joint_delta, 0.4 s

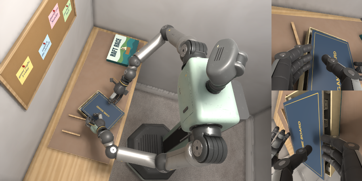R joints 10 59 -46 116 -28 -22 -130, 457 -167 97, 44 50 -74, -48 -57 -67, 19, tips 0 -19 145, 23 18 146, 0 18 146, -23 18 146. L joints 11 3 -12 85 -54 -37 129, 571 -44 107, 39 -69 -61, -60 -69 39, 20, tips 0 20 145, 23 -18 147, 0 -18 147, -23 -19 147. Torso joints 934. Base. Camera 487 398 1408, -13 -44 -89, -99 1 14

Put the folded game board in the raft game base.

R497496501491520506484485t500500500i500497499m500494498r500490498 L505494498483505515490499t500500500i500500500m500500500r500527488 B500500500
